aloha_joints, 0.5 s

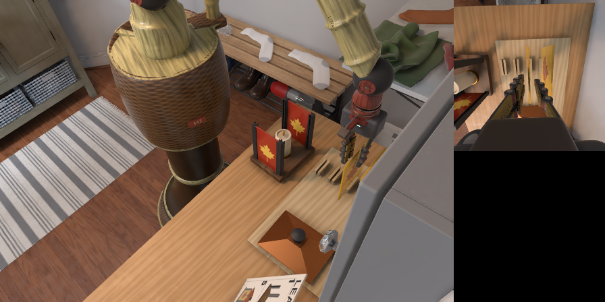R joints -31 32 36 78 -1 32 -80, 568 321 168, 3 1 -100, 93 36 4, 24. Torso joints 381. Camera 973 -172 956, -60 20 -78, 44 89 -10
[-0.540, 0.560, 0.625, 1.357, -0.011, 0.558, -1.389, 0.18, 0.381]

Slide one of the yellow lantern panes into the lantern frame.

[-0.540, 0.568, 0.627, 1.353, -0.012, 0.552, -1.387, 0.00, 0.381]
